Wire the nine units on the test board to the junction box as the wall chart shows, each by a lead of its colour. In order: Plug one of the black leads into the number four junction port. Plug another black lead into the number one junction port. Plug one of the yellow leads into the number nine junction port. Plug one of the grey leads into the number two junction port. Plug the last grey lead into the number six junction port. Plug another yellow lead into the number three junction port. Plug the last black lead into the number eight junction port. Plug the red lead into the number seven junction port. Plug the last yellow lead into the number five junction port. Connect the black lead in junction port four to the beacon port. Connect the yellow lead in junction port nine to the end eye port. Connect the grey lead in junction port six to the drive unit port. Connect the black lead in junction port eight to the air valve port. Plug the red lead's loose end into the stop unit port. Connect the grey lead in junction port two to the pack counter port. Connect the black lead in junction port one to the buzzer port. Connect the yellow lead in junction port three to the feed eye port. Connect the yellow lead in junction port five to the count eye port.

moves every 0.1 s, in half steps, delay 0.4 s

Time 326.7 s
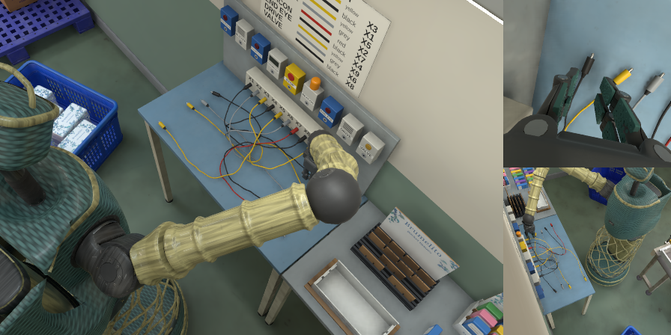C560 R585839439508599507429510431037e562698350

R504520505
R508536509e507524520
R510546510e509530524
R508540506e507524520
R503526502501500498500e505516514
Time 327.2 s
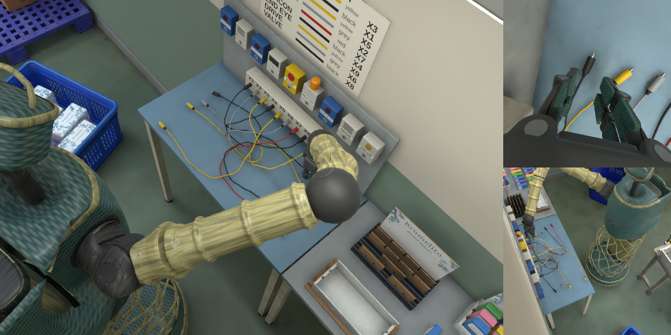C560 R585840439508599507429510430033e562699350

R499512502
R497502500
R497502500500500500476
hold
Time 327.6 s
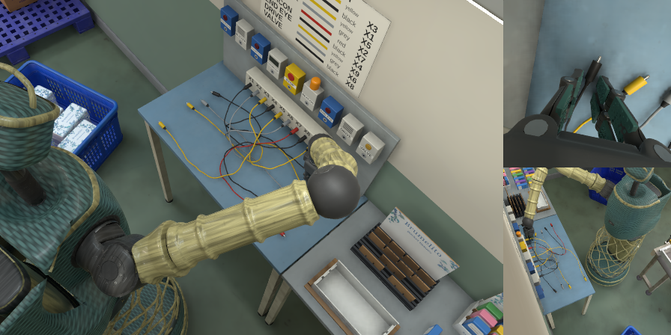C560 R587848441507600507429510430025e563704355

hold
R500502500
hold
hold
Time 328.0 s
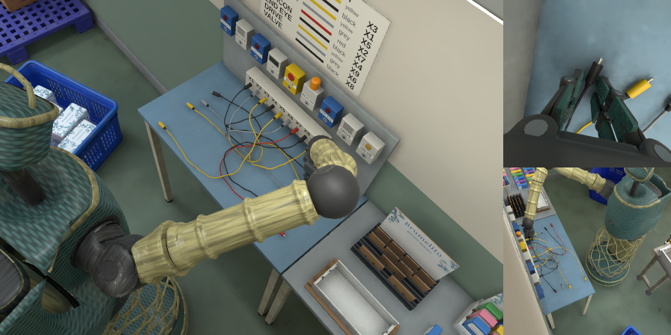C560 R587850441508599507429510430024e564705356

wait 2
R498490499
R495474496500498500500
R488444493500494500500e491468471
R479418492498486499500e489460454
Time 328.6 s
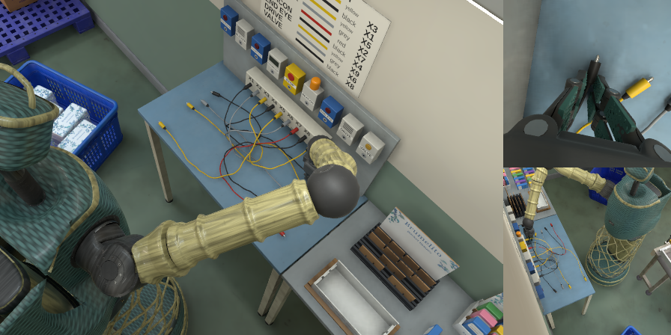C560 R587850441508599507429510430014e564705356

R469396495496466499500e488458439
R464384495493444500500e488462429
R465380497493428500500e489470427
R465384497493420500500e493480432
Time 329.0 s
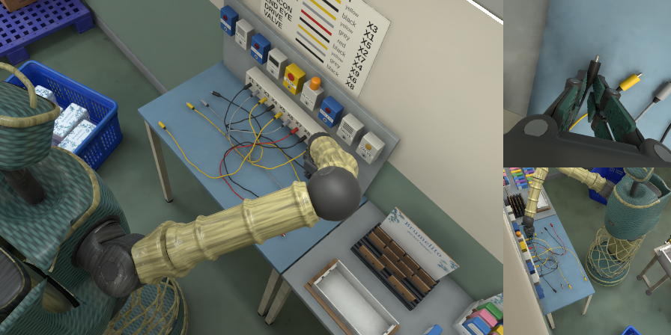C560 R585841440508599508432511428014e563701352

R464386498491416498500e493486442
R463390503491416498500e492488457
R461398519491420498500e493488482
R457408541491424498500e492486514
